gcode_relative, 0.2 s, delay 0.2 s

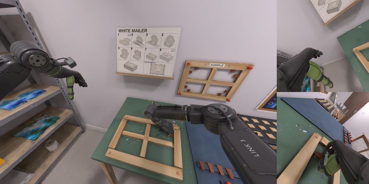R 502 -160 15, 3 -3 -100, -18 -98 2, 9, tips 18 30 107, 18 63 108, 6 45 63, -11 43 56, -22 42 51. L 502 331 337, 1 0 -100, -100 0 -1, 96, tips 15 12 123, 21 -106 124, 4 -106 125, -13 -107 122, -28 -104 102. Base. Camera 113 6 589, 84 4 -54, 5 -100 0

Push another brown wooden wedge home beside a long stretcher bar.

T1 G91 G1 X3.6 Y-1.1 Z-2.0 A0.0 B0.0 C0.0 S0.0
